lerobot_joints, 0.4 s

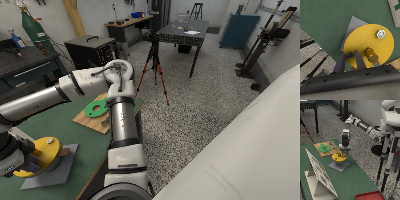R joints 33 109 -85 121 -71 85 -9, 586 203 131, -1 -1 -100, 99 13 -1, 29. Torso joints 677. Base. Camera 237 -49 574, 59 -43 -68, -59 -81 0
{"j1.pos": 32.8, "j2.pos": 109.3, "j3.pos": -84.9, "j4.pos": 121.3, "j5.pos": -70.6, "j6.pos": 84.5, "j7.pos": -9.3, "grip.pos": 27, "t1.pos": 676.8, "forward.pos": 0.0, "left.pos": 0.0, "turn_left.pos": 0.0}

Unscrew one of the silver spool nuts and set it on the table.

{"j1.pos": 33.1, "j2.pos": 108.7, "j3.pos": -84.6, "j4.pos": 121.7, "j5.pos": -71.2, "j6.pos": 84.5, "j7.pos": 45.7, "grip.pos": 27, "t1.pos": 678.0, "forward.pos": -0.2, "left.pos": 0.1, "turn_left.pos": 0.0}
